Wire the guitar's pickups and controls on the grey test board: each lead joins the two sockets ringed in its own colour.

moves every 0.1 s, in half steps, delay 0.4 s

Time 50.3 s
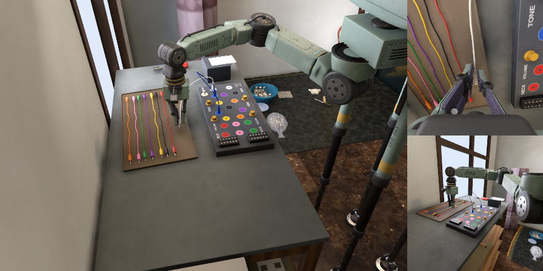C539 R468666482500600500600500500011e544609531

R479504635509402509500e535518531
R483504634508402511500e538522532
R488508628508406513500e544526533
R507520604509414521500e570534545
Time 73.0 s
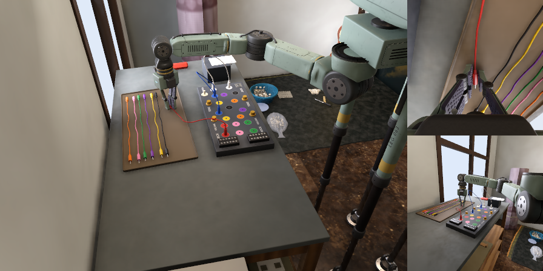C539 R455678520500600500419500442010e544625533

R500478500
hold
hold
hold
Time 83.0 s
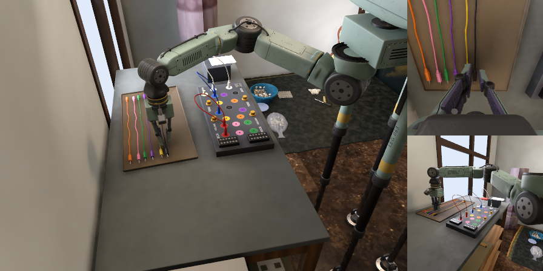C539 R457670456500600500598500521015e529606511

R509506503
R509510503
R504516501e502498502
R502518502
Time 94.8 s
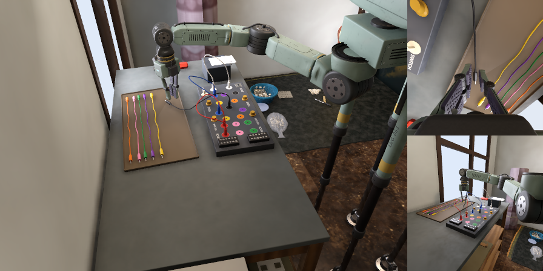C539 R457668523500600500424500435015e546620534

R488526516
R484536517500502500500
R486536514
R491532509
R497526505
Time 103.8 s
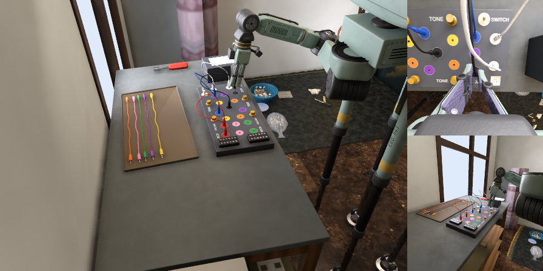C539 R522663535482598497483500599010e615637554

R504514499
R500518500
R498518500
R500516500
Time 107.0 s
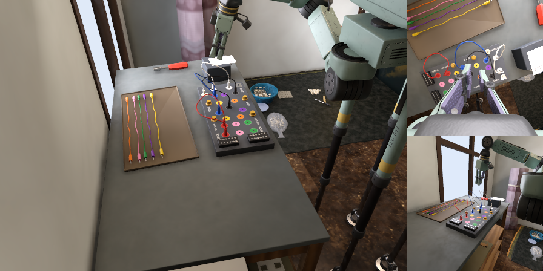C539 R502621511477597509523497597015e595594548

R417554412493550493500e398502431
R424578421491550493500e410522442
R432594432491548495500e421536452
R435602436491546497500e430546457
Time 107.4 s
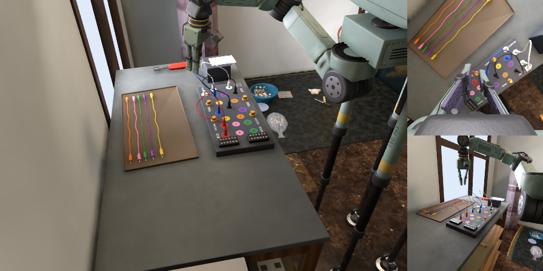C539 R482623490487599511554497584015e564589536

R437604437489546498500e434552456
R437604437489546498500e438556453
R442598442490544500500e446554456
R452586451492536501500e457550462
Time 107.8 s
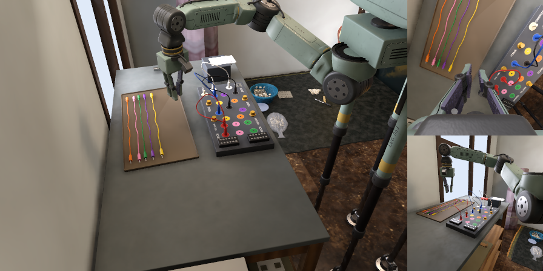C539 R465641472497600508583498556015e540594519

R469570469494524501500e474540478
R483554484496512501500
R494528499
hold
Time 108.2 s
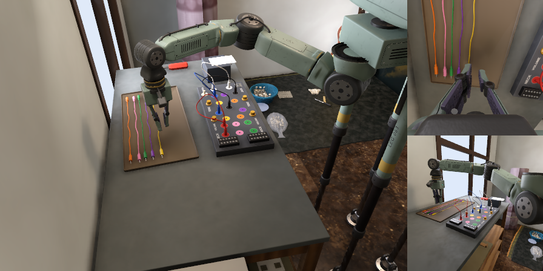C539 R455659461501600503595499531015e530602511

R500502502
hold
hold
R500500500
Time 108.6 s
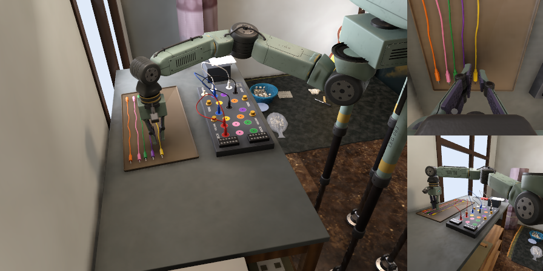C539 R451668457501600500597499523015e526609508

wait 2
R503512491500502500500
R505526483
R507534479498502500500
R507536481498502500500
R504534487
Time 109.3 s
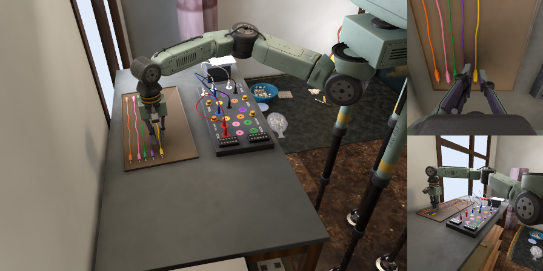C539 R451668457500600500597500523015e526609508

R501528494
R500516498
R500506500
hold
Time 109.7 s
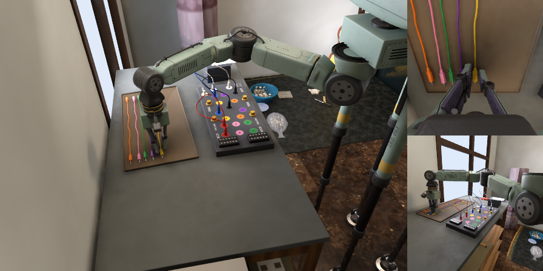C539 R453676453500600499598500521015e525613508

R500504500500500500495
hold
hold
hold
R500500500
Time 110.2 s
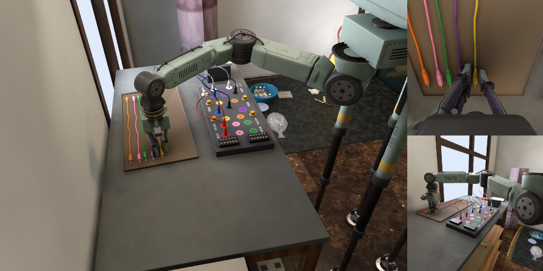C539 R453678453500600500598500521015e525614508

R500484500e502484498
R500466500
R500456500
R500462500
R500476500
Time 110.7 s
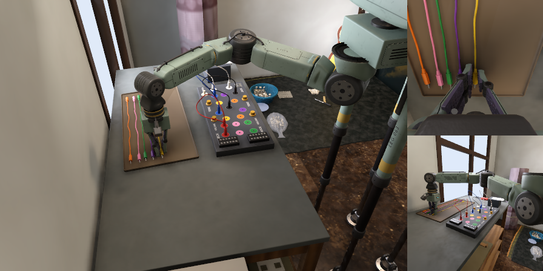C539 R453678453500600500598500521011e525614508

hold
hold
hold
R507486507502492500500
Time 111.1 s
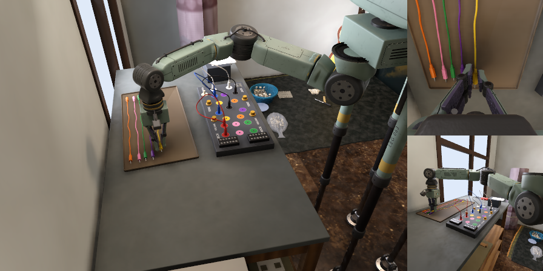C539 R453670453500600499598500521011e525610507

R517468516502480502500
R529444530505462503500e527468530
R541432540507446503500e541456540
R555436550513428508500
R562448557519412515500
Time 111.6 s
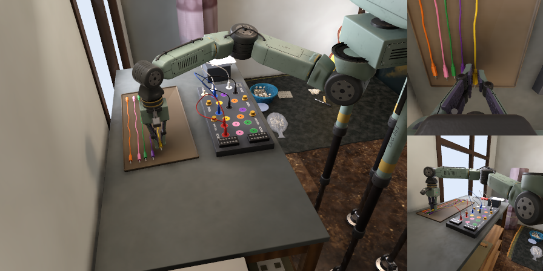C539 R453668453500600500597500523011e526609507

R562464561520408521500e582476580
R562474561518406523500e597488588
R560478561514408526500e612508593
R556482558508412527500e618536592
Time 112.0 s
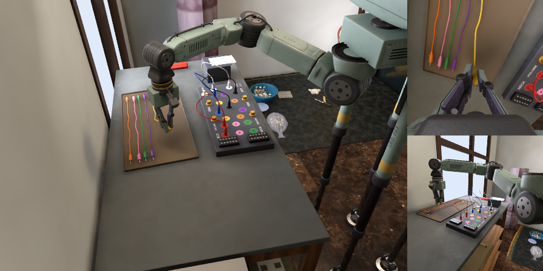C539 R462656461495600505582501558011e534601516

R548494549504426524500e608552578
R536514535501448516500
R521550519499470508500
R514584510499486504500e526554520
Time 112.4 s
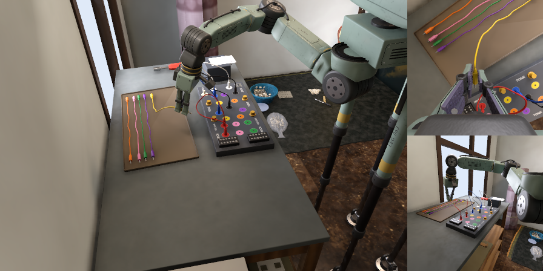C539 R476649476469595505518501598011e561601540

R509598503e512546512
R508594501
R511572502
R511546502
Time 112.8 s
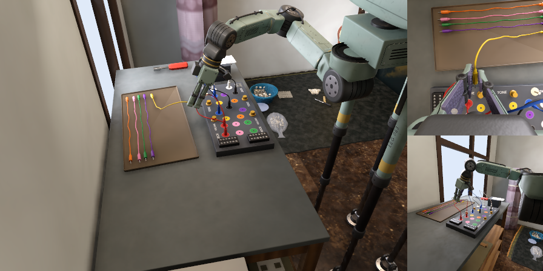C539 R483652482459591494486500599011e572611548

R511524502
R511504502
R512488502501500496500
R514478502502500489500
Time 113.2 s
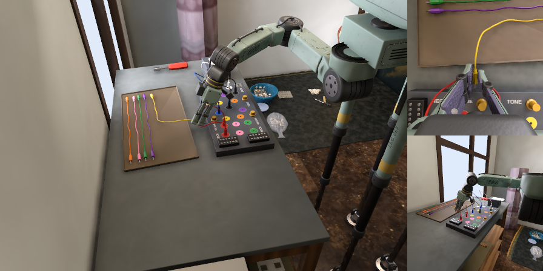C539 R485672483458591492484501599011e575622551

R514478502505500481500
R515482504506500473500e467460483
R517486503504500465500e458460478
R516488501504500465494e456468477
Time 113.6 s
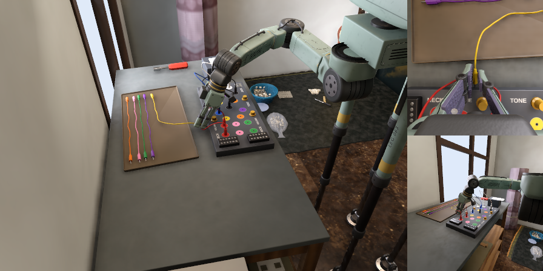C539 R487673483459591493484501599011e576621551

R510476500504500473494e464474479
R504456499503500483494e477466481
R500428500502500486500e478458479
R500410500502500486500e478452475
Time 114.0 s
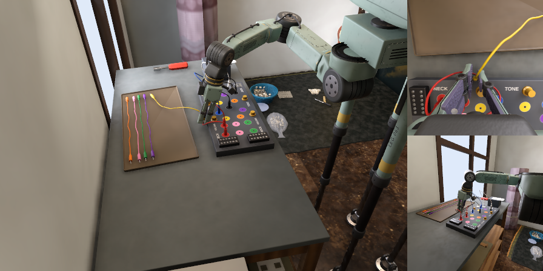C539 R491669484480598496484501599011e568613547

R511418504502500489500e495458485
R530440511502500498500e525472502
R558466523498500511500e572494529
R578482530497500519500e609510545
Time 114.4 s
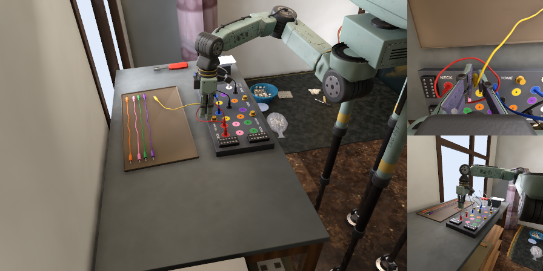C539 R492660484492600498484500599010e565607544

R573502527497500519500
R552522518496500515500
R526554510
R511576504e516536512
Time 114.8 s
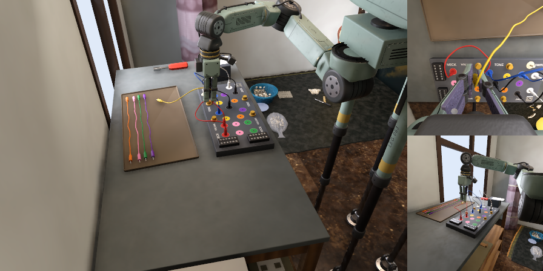C539 R500646487491600498484500599010e577602547

R502572500
R500552500
R500526500
hold
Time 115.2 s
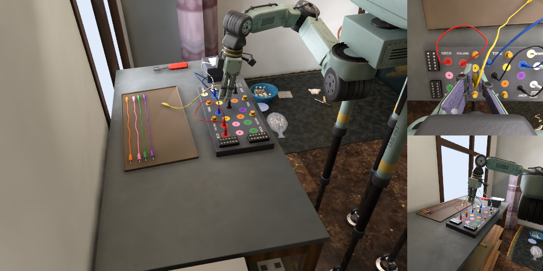C539 R510651490482598497484501599010e587608551

hold
hold
hold
R496504501502500489500
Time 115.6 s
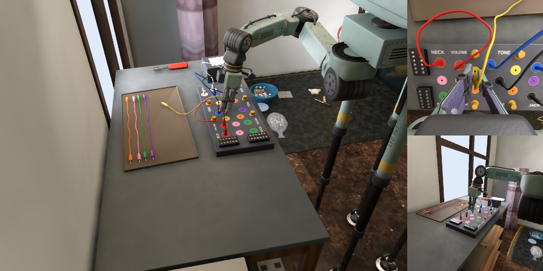C539 R510663490483598497484501599010e587613553

R494508499505500479500
R491510497504500475500
R491510497504500477500
R494514499504500485500
R498516500501500494500
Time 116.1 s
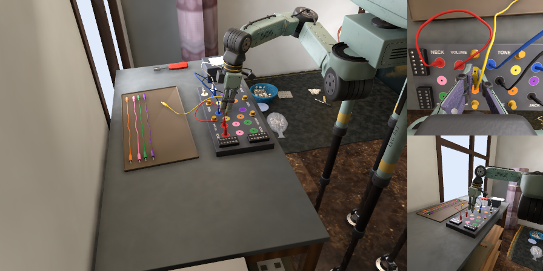C539 R509663491487599497484500599010e583612551

R500516502
R500516500e502504502
R500520500e500504500
R500520500e502504502
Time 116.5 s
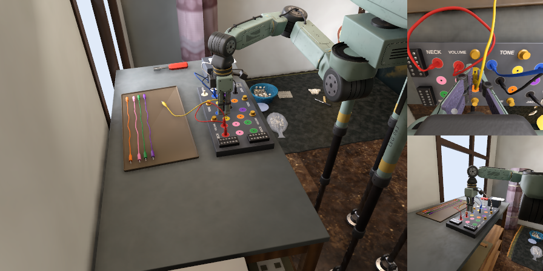C539 R508666490501600500484500599010e575611549

R500522500
R500526500
hold
hold
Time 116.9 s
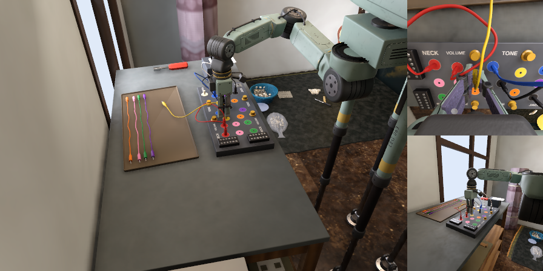C539 R508669490502600500484500599010e575611549

R500514500500500500510
R500510500500500500505
R500504500
R500488502
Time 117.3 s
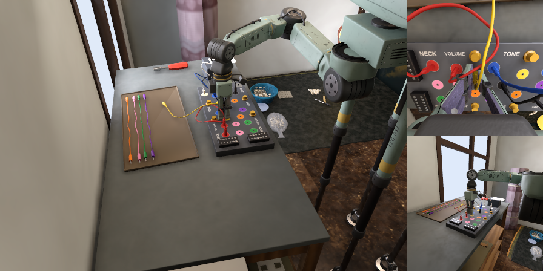C539 R508670490501600500484500599010e575612549

R500468502
R503446504
R518426513500500502500e528464499
R530420524e547462505
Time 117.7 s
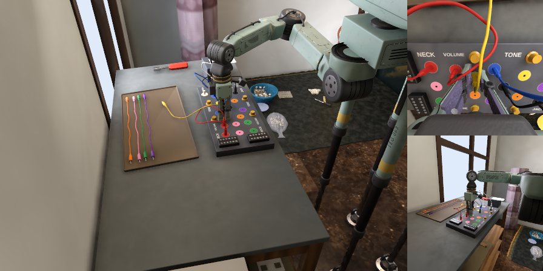C539 R508671490502600500484500599015e575612549

R528424522500500502500
R516442512
R505466505
hold
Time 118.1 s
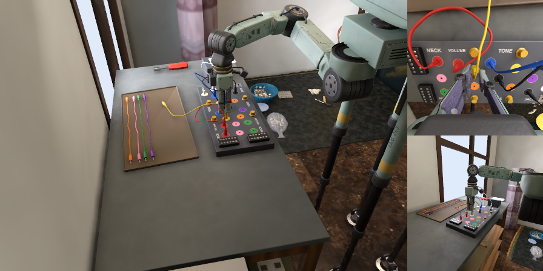C539 R509661491501600500484500599015e578608549

R500500500
hold
R500498500
R500478500
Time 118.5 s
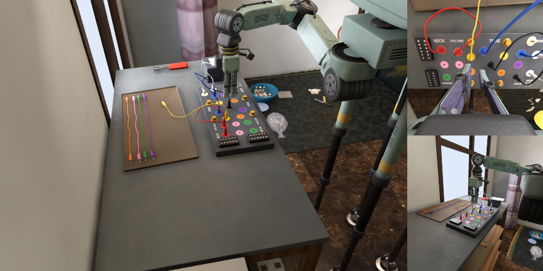C539 R513648495500600500484500599015e584603549

R500450500
R500414500e499456484
R496392501500498500500e497446478
R481400507500488500500e482458479
R460422517500476500500e465478481
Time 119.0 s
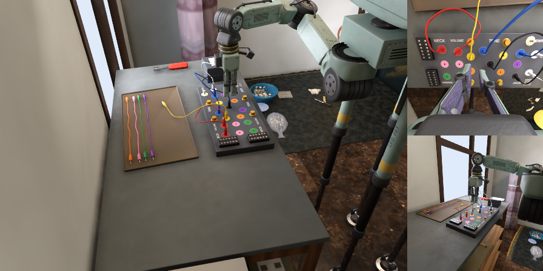C539 R513647495500600500484500599015e584602549

R428454530500454500500e438502482
R399482541500436500500e420520480
R380500550500424500500e418508471
R373508553502418502500e419500462
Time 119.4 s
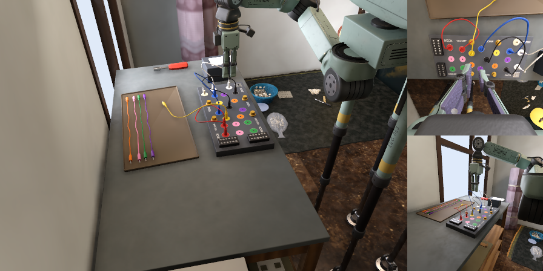C539 R512627495500600500481500598015e582593545

R379524552502414502500e419514462
R388548548502412502500e422536468
R405584542501412504500e440544481
R420612533501412504500e462544490
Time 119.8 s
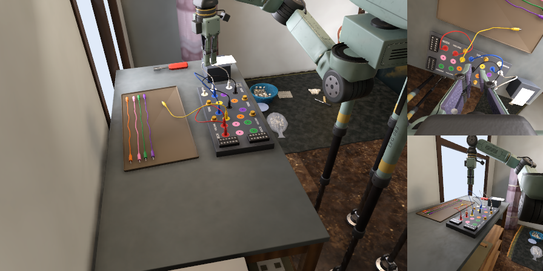C539 R489621504501600499436501577015e563594538

R432624529503414504500e465552494
R436626529503416504500e465566494
R441620526500422502500e466564489
R449606522500432502500e467554485
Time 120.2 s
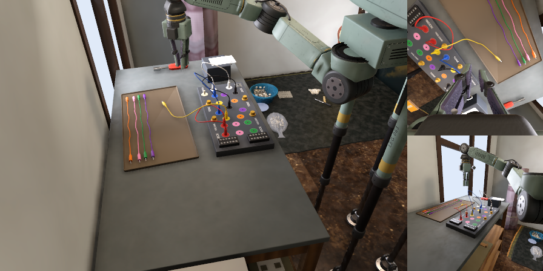C539 R468633513501600499403501525015e550602533

R468580513502456502500
R485560506502478502500
R494534503
R498514502500498502500
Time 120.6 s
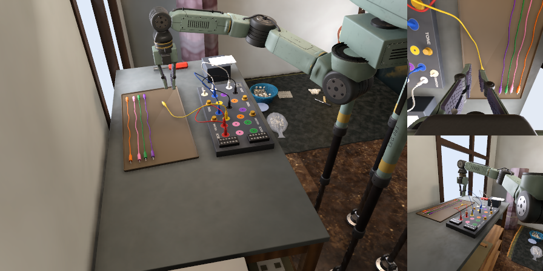C539 R455658519501600499405501468015e542614530

hold
hold
hold
R495512509
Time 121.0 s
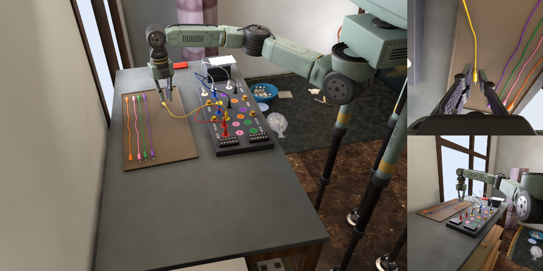C539 R452668520501600500411500454015e541619530

R491526518
R487536520
R489536518502500500500
R494532511
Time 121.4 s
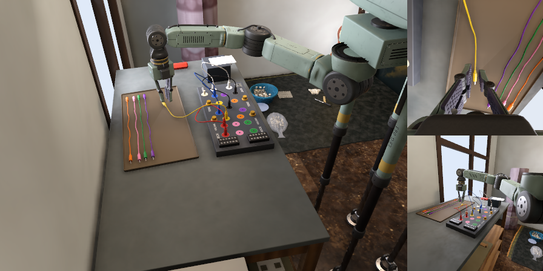C539 R452668520500600500412500453015e541619530

R499528504
R500518500
R500506500
hold
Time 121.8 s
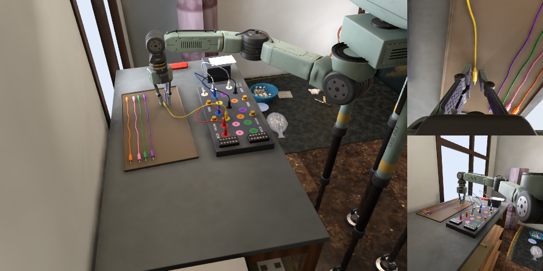C539 R449675524500600500412500453015e539622529

R500502500500500500495
hold
R500502500500500500495
R500502500500500500497
hold
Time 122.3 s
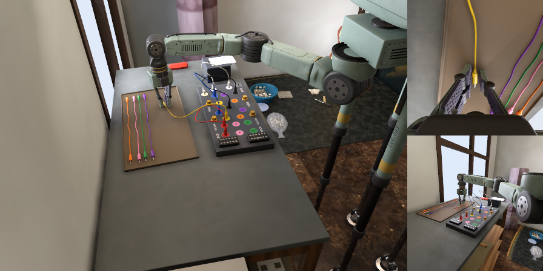C539 R449678524500600500412500453015e539624529

hold
R500498500
R500484500e504482499
R500466500e502476498
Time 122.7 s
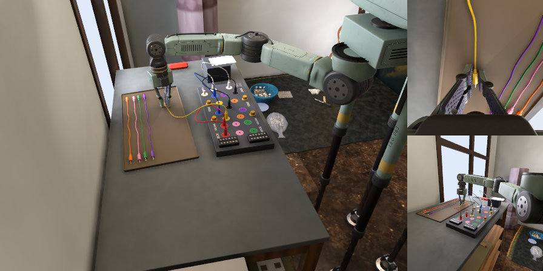C539 R449678524500600500412500453011e539624529

R500456500e501474496
R500460500e495480495
R500476500
hold
hold
